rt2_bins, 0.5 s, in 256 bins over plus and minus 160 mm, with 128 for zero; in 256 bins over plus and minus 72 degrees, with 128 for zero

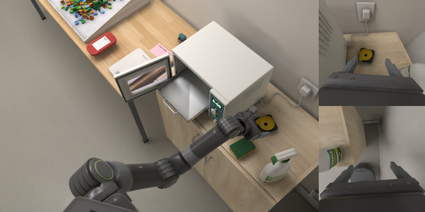R 642 -235 172, 0 0 -100, 0 -100 0, 110. L 718 131 139, 73 -16 -67, -21 -98 1, 81. Camera 179 -119 1297, 22 44 -87, 78 -61 -12

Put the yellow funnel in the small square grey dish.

0 128 128 128 128 128 128 0 129 128 128 128 128 128 66
